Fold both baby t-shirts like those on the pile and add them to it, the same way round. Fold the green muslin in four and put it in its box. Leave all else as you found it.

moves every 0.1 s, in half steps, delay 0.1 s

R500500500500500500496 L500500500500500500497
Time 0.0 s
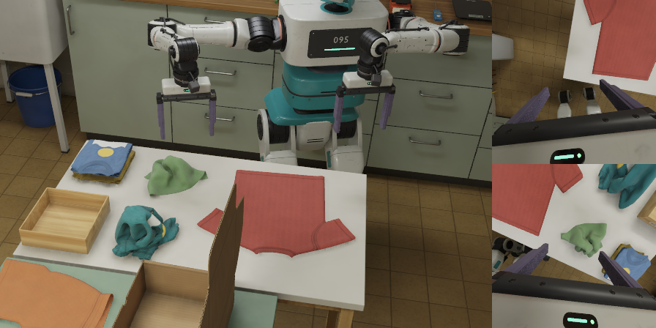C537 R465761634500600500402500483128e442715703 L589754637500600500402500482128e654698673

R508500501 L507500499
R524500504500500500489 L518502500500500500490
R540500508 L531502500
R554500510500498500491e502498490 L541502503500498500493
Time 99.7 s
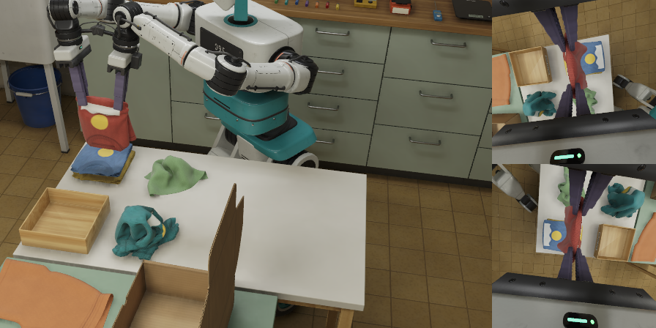C537 R394738637511599488482490402008e402699713 L419738632485598492516510598008e493696606

hold
hold
R493502495497500500500 L493502495497500500500
R485504489496500501500 L485504489496500501500
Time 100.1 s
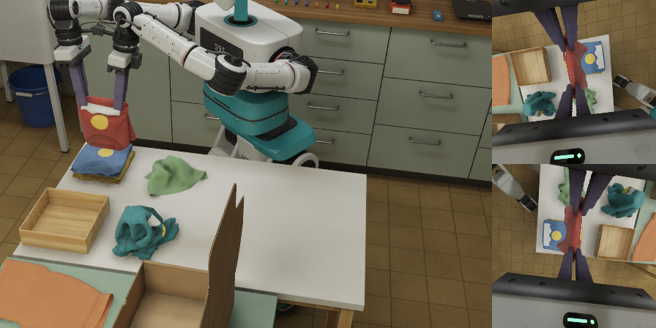C537 R394738636511599487482489402008e402699713 L418738632485598492516511598008e493696606

R478508482493502501500 L478506482494500502500
R474510478493500501500 L474510480493500501500
R474514478491500502500 L472514479490500500500
R475518476488500502500 L475518479488500502500
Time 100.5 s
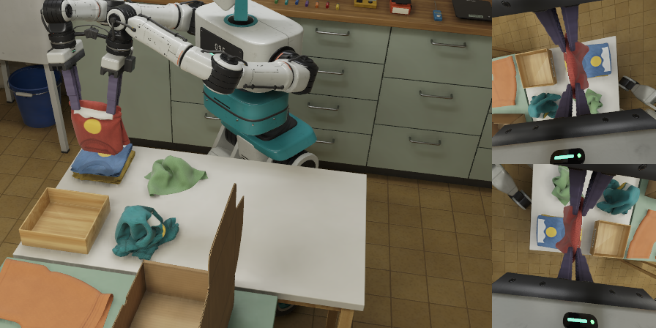C537 R389740633511598483482485403008e402701712 L413740628484598487515515598008e490696608

R479520481488500502500 L481520480490500503500
R486522483488502502500 L486522483490500503500
R492524484487502503500 L493526485487500503500
R494528487484502503500 L497528487484500503500
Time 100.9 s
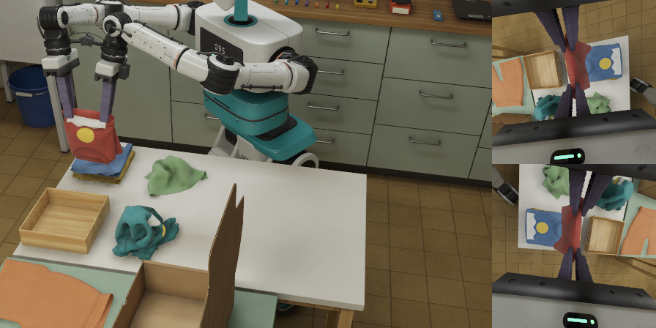C537 R385745628510596474482476405008e401704713 L409745624482596479515524596008e488698609

R497532490484502503500 L498530491484500503500
R499532496486502501500 L499532496486498501500
R501528507486500501500e475524549 L501528507486498501500
R502524519487500500500 L502524519488500502500
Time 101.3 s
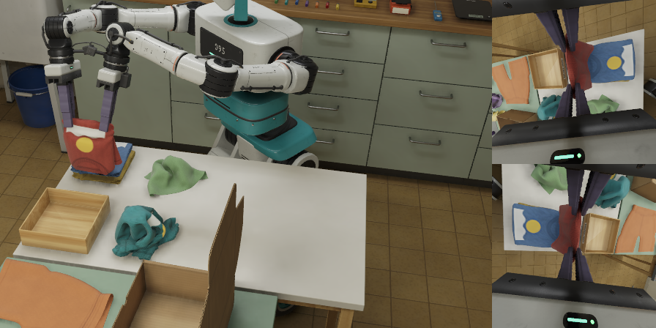C537 R384751627507593464482465408008e396711720 L409751623481593468513535593008e488700609

R504522527490500500500 L504522527490500500500e492496512
R506520526490502500500 L506522526490500500500
R506520526490502500500 L506518526490500500500
R503518526491500502500 L506520526493498501500
